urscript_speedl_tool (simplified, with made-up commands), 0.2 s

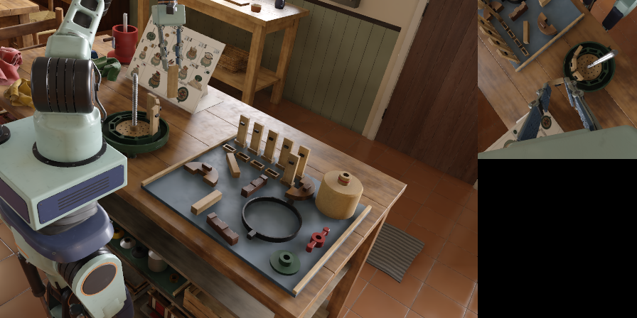R -145 565 1350, 16 94 -29, -88 1 -47, 35. Base. Camera 830, 8 56 82, 99 -15 0

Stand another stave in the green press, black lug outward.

speedl(in_tool([-0.157, 0.184, 0.016, -0.40, 0.01, 1.16]), a=5)
rq_move(253)
set_base([0.000, 0.000, 0.00])
